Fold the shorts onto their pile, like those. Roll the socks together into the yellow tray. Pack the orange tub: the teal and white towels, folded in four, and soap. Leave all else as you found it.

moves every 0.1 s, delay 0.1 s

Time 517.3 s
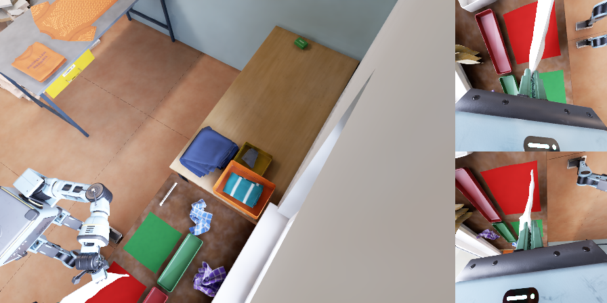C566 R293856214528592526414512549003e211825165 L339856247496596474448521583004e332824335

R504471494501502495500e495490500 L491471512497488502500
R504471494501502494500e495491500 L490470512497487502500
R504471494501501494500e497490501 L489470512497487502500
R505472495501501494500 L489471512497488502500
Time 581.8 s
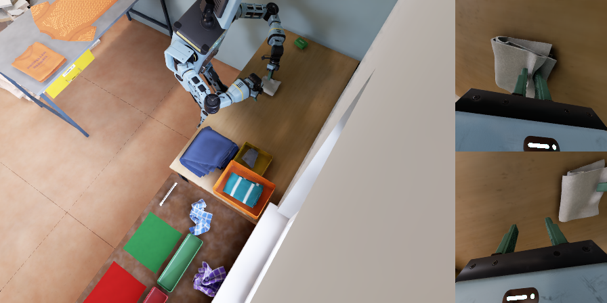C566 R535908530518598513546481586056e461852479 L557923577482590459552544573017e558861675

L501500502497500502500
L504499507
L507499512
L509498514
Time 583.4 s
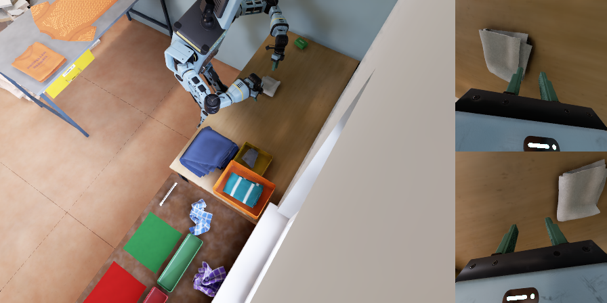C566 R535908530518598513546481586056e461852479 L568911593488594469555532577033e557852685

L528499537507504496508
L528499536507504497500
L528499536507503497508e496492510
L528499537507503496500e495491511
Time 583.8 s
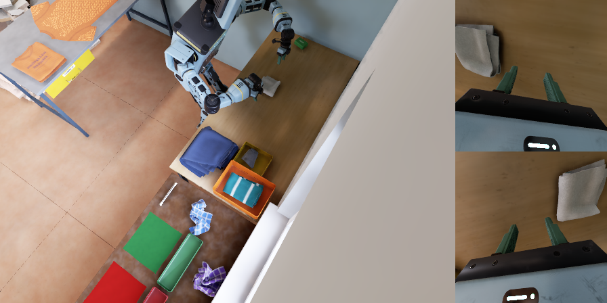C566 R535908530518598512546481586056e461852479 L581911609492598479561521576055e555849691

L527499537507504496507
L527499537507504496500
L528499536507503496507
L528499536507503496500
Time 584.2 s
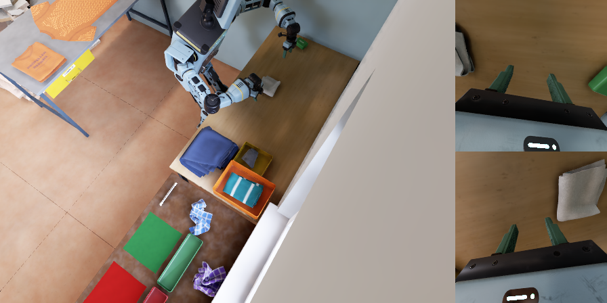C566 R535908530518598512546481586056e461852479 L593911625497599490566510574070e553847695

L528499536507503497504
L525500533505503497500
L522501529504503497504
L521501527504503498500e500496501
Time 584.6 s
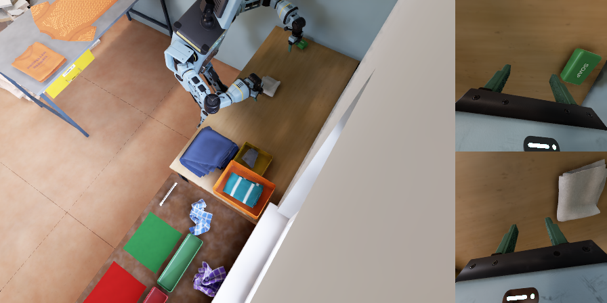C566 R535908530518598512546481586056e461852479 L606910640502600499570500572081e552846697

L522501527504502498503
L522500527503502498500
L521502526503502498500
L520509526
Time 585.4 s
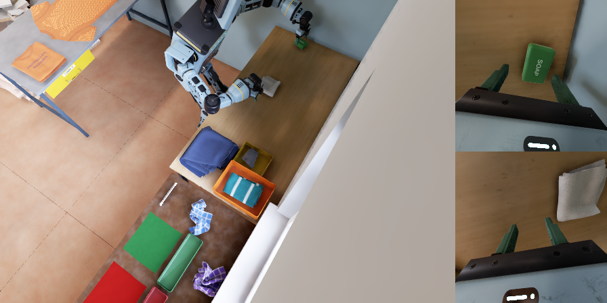C566 R535908530518598512546481586056e461852479 L623915662506600506573492567088e553847695

hold
L500501500
L502505503
L503509506500499500500
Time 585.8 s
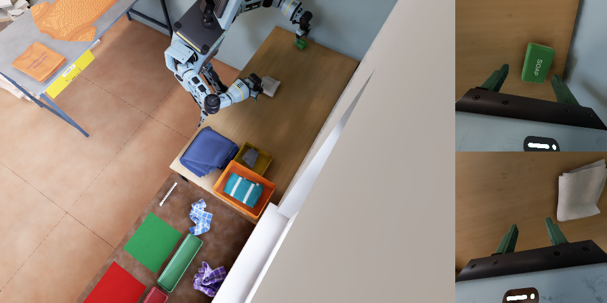C566 R535908530518598512546481586056e461852479 L623915661506600506573492567088e553847695

L503511506
L503511506
L503511504
L502512502
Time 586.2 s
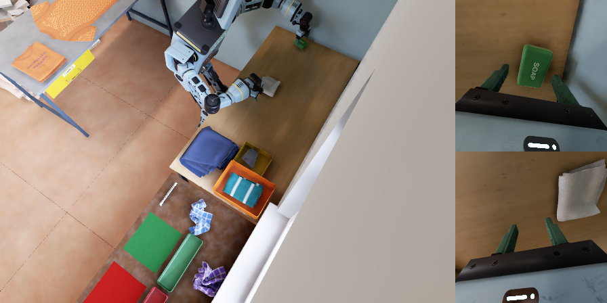C566 R535908530518598512546481586056e461852479 L624920664506600506573492568088e553849694

L501512502
L500512501
L500512501
L501511501
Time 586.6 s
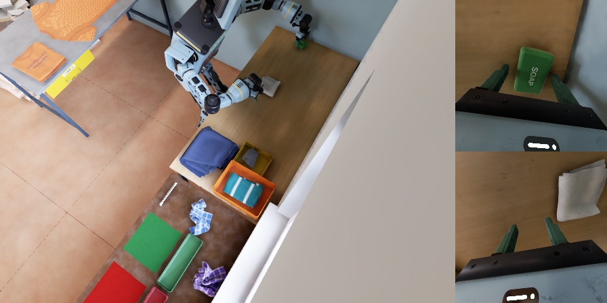C566 R535908530518598512546481586056e461852479 L625925665506600506573492568088e554851693

hold
L500502500
L500500501500500500487
hold
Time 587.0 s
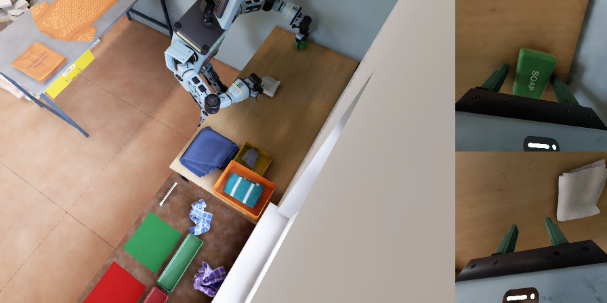C566 R535908530518598512546481586056e461852479 L625928665506600505573492568088e554852692

L500500500
hold
L500500500500500500489
hold
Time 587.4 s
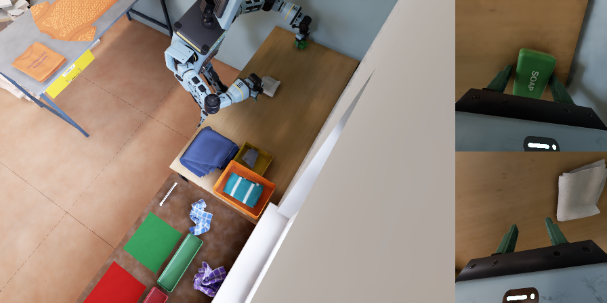C566 R535908530518598512546481586056e461852479 L625928665506600505573492568075e554852692

L500500500500500500491
hold
L500500500500500500490
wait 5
L498485498e499490504
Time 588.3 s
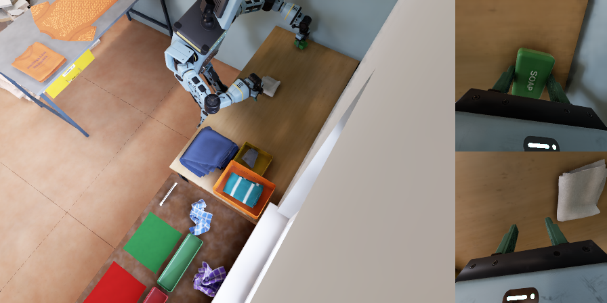C566 R535908530518598512546481586056e461852479 L625928665506600505573492568063e554852692

L495470494
L491465489499498500500
L487470485499497501500
L487471483499496502500
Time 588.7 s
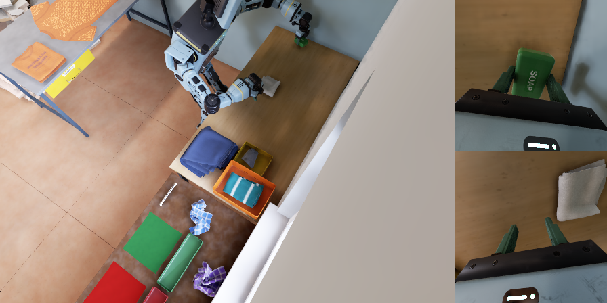C566 R535908530518598512546481586056e461852479 L623918662506600505572492569063e553847695

L485473482499496502500
L479478475499494501500
L473483467499492501500
L470485464499491501500
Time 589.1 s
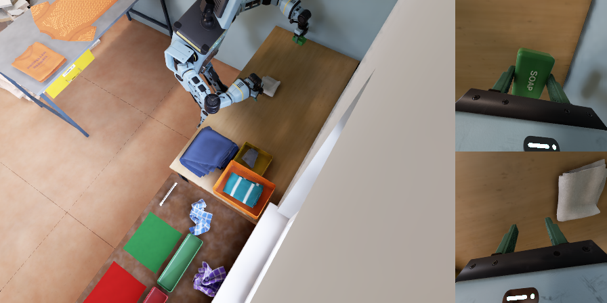C566 R535908530518598512546481586056e461852479 L615907654504600504567494574063e551844698

L470486464498491501500e502495498
L470486464498492501500e503494496
L470486464498492501500
L470486463498491501500
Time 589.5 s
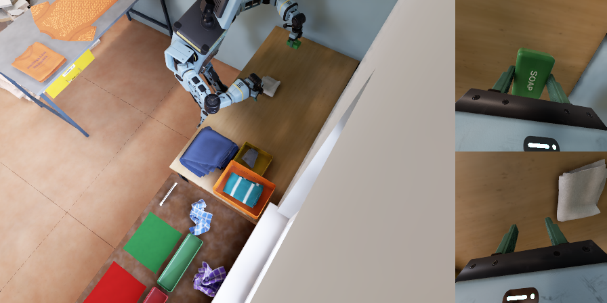C566 R535908530518598512546481586056e461852479 L602900638503600503557496582063e552842697

L470486463499491502500
L471485464499492501500
L470485464499492501500
L469486464499491501500e509495483
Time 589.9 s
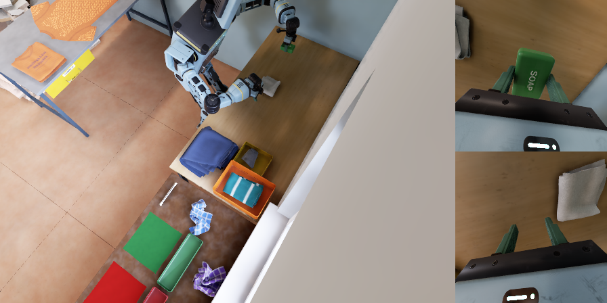C566 R535908530518598512546481586056e461852479 L588894623501600501545498589063e555842692

L472487467498492501500e509494481
L483492479499495501500
hold
L500499500
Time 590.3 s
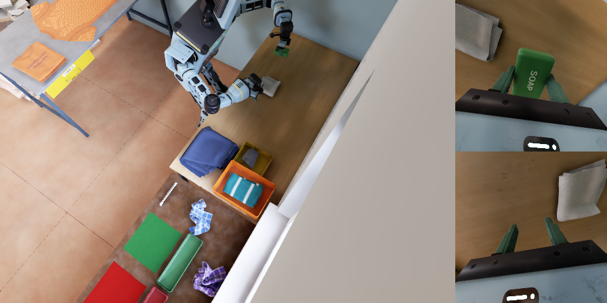C566 R535908530518598513546481586056e461852479 L577889610500600500535500594063e558840685

hold
hold
L500500500
R504502507501501499496
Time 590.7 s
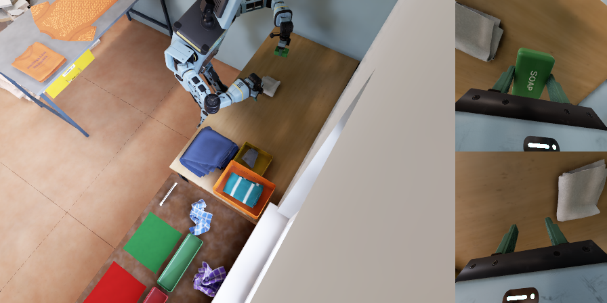C566 R535908530518598512546481586056e461852479 L577889610500600500535500594063e558840685

R511506519503502498500
R516509528505502498497
R518509530505503498500
R518509530505503497497
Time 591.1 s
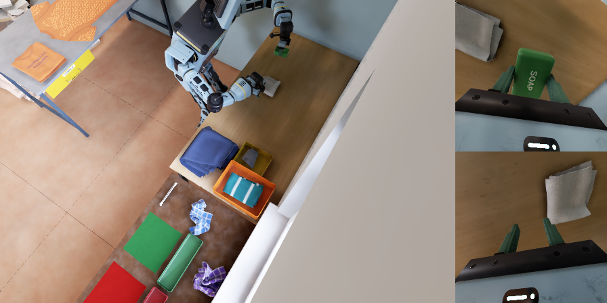C566 R540910539520596517548475584049e465854483 L577889610500600500535500594063e558840685

R518509530506502497500e514509516
R515510525504502498500
R510510516
R507511510
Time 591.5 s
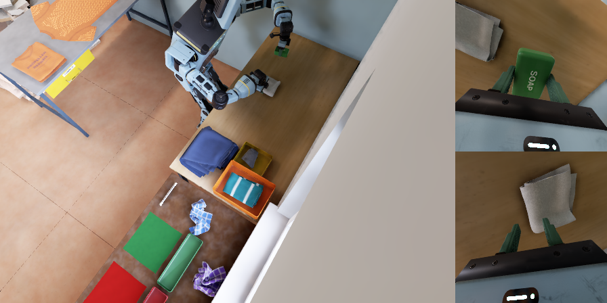C566 R547915551524594522550468580046e472859490 L577889610500600500535500594063e558840685

R507511508
R505509506
R502504504
hold
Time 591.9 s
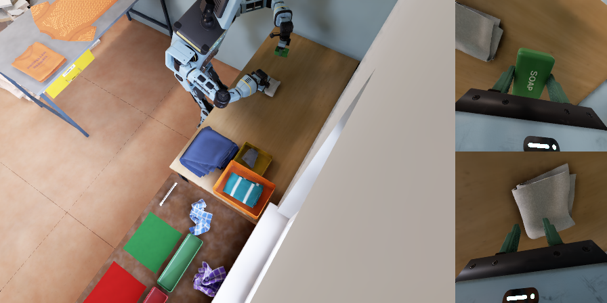C566 R550919554524594522550468580046e475861495 L577889610500600500535500594063e558840685

hold
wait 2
R501501500
R501503501
R501505502501500500500
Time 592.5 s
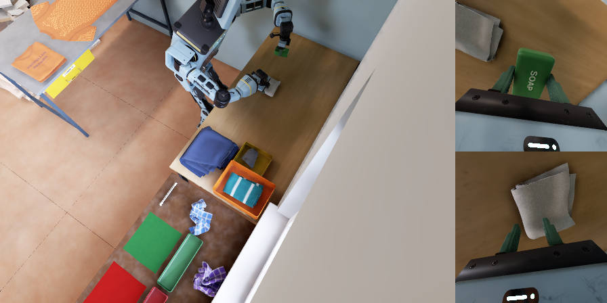C566 R550919554524594522550468580046e475862495 L577889610500600500535500594063e558840685

R502505502
R502505502
R502505502
R502505502
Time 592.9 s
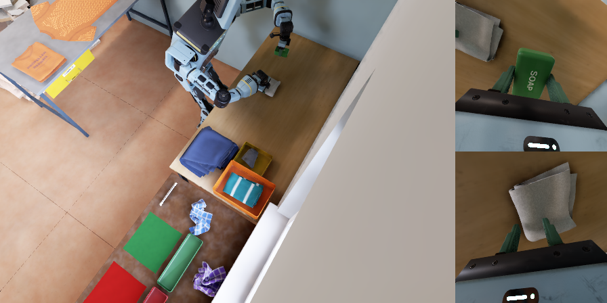C566 R551921555524594523550467580046e475863496 L577889610500600500535500594063e558840685

R502505501
R501505501
R500505500
R500505500
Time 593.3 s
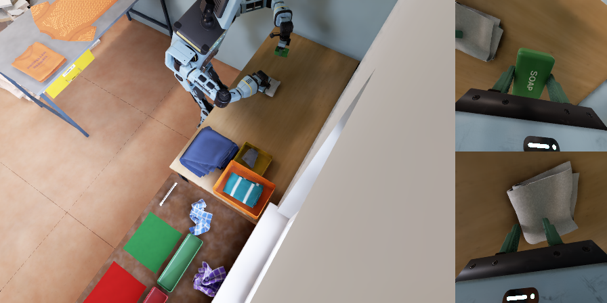C566 R552924556524594523550467580046e476864497 L577889610500600500535500594063e558840685

R500506500
R500506500
R500506500
R500505500
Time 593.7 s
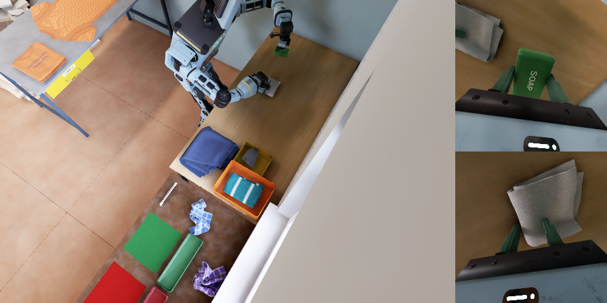C566 R552926555524594523550467580046e476865497 L577889610500600500535500594063e558840685

R500505500
R500505500
R500506500
R500505500
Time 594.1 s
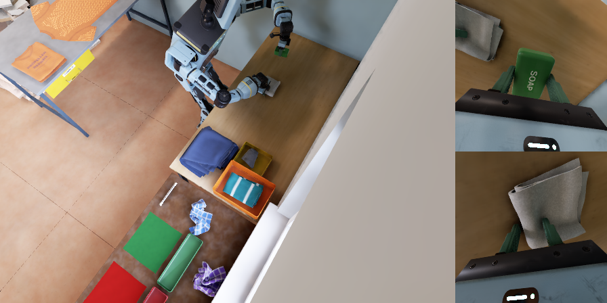C566 R552928555524594523550467580046e475867498 L577889610500600500535500594063e558840685

R500500500
hold
hold
hold
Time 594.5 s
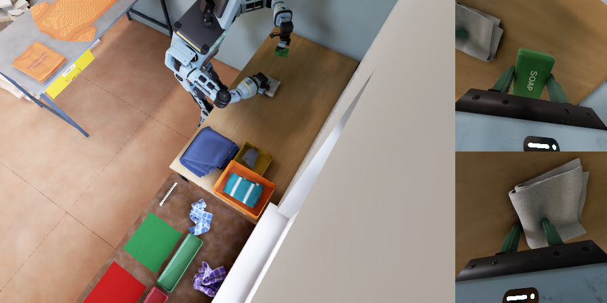C566 R552928555524594523550468580046e475867498 L577889610500600500535500594063e558840685

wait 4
R500501501
R501502501
R501502501500499500496
R501502501501499499500
R501502502501499498497
R501501501501499498500
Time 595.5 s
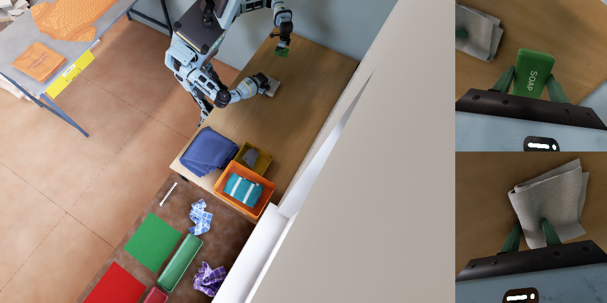C566 R552928556524594524550467580043e475867498 L577889610500600500535500594063e558840685

R501501501502500499496
R501501502502500499500
R501501501502500499497
R501501501503500498500
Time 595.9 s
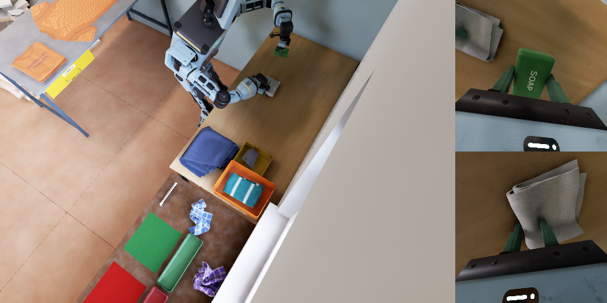C566 R552929556526593526548464580036e475868498 L577889610500600500535500594063e558840685

R501501501503500498497
R501501502502499498500
R501501502502499498497
R501501502503500498500
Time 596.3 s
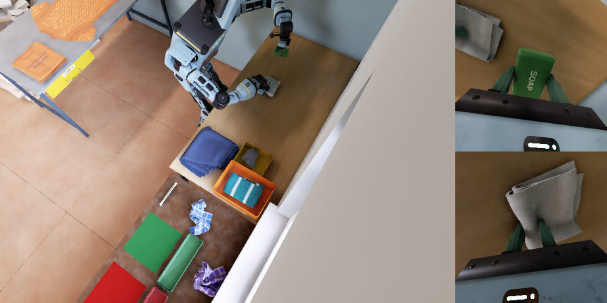C566 R552928556528591529547460579031e473869497 L577889610500600500535500594063e558840685

R501501501503500498497
R501501502504500498500
R501500501504500498497
R501501501504499498500
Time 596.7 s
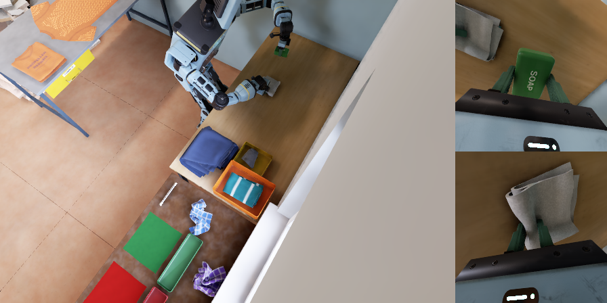C566 R553928557531589534546455577026e472871496 L577889610500600500535500594063e558840685

R501501501504499497497
R501501501504500497500
R501501502505500497497
R501501502506499496500
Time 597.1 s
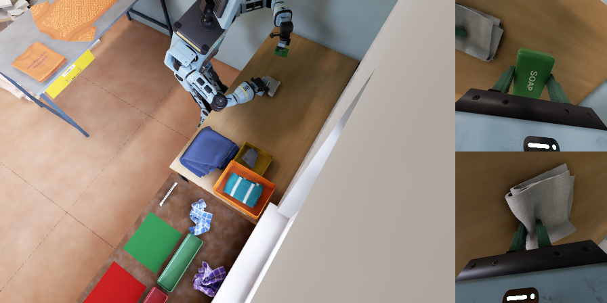C566 R553928557534586539543449574021e469873495 L577889610500600500535500594063e558840685

R501500501506499496497
R501501502507499495500
R501501502507500495493
hold
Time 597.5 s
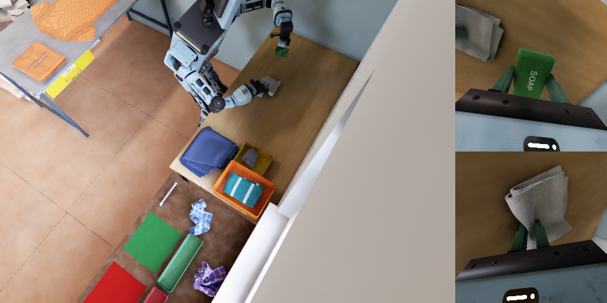C566 R553928558538579548539439569017e465876493 L577889610500600500535500594063e558840685

R501500501501500499493
R501501501500499500493
R500502500500500500495
R500501500500500500495
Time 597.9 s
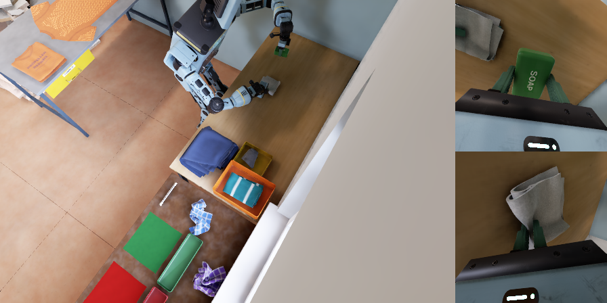C566 R553928558540576550537436567011e464878493 L577889610500600500535500594063e558840685

R500502500500500500495
hold
R500502500
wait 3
R501494501
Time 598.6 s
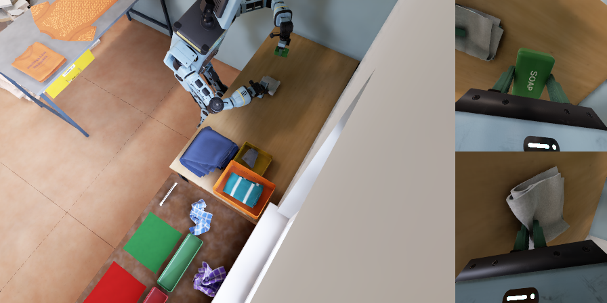C566 R553928558541576551537436567010e464878493 L577889610500600500535500594063e558840685

R501486502501500500500
R501483502
R502482502501500500500
R503482503
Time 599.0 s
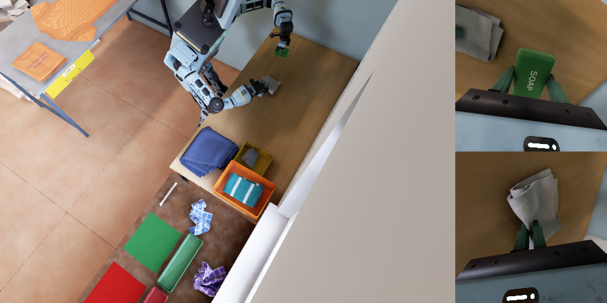C566 R554923559541576551537435567010e464876492 L577889610500600500535500594063e558840685

R503483505501500500500
R503483506
R504483506501500501500
R504485507
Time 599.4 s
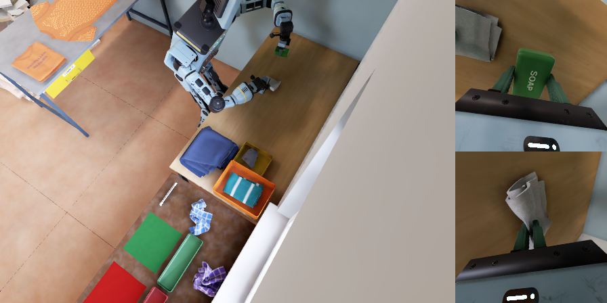C566 R555916561540576551537435566009e466873492 L577889610500600500535500594063e558840685

R505486507499500501500
R506486508498500502500
R506487509498501502500e513487506
R507488510498501502500
